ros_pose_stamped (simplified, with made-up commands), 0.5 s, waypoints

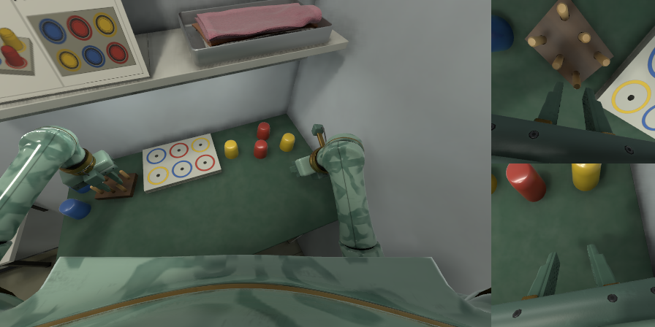R 420 -179 101, 39 15 -91, 35 -94 0, 40. L 364 427 88, 2 1 -100, 64 -77 1, 29. Base. Head 0 58. Camera 120 0 605, 53 0 -85, 0 -100 0
right_pose: {position: {x: 0.4201, y: -0.1794, z: 0.1008}, orientation: {x: -0.962, y: -0.173, z: -0.210, w: 0.038}}
right_gripper: {position: 0.0404}
left_pose: {position: {x: 0.3642, y: 0.4271, z: 0.0880}, orientation: {x: 0.940, y: 0.340, z: 0.011, w: 0.001}}
left_gripper: {position: 0.0288}
base: {forward: 0.0000, left: 0.0000, turn_left: 0.000}
head: {pan: 0.001, tilt: 1.012}

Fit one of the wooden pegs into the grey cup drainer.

right_pose: {position: {x: 0.4199, y: -0.1794, z: 0.1008}, orientation: {x: -0.962, y: -0.173, z: -0.210, w: 0.038}}
left_pose: {position: {x: 0.3704, y: 0.4308, z: 0.0874}, orientation: {x: 0.940, y: 0.340, z: 0.003, w: 0.000}}
base: {forward: 0.0000, left: -0.0002, turn_left: 0.000}
